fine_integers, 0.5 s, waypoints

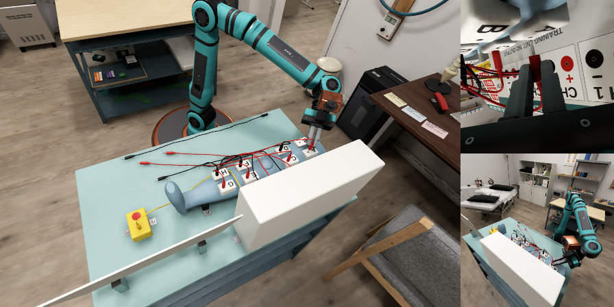R 730 -28 1001, 41 -79 -45, 89 46 0, 10. Base. Camera 900 -668 1651, -40 47 -79, 69 72 7
72976,-2817,100083,10931,17993,-6728,1010,0,0,0

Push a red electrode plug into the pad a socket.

72993,-2853,98796,10933,17994,-6729,44,11,21,0
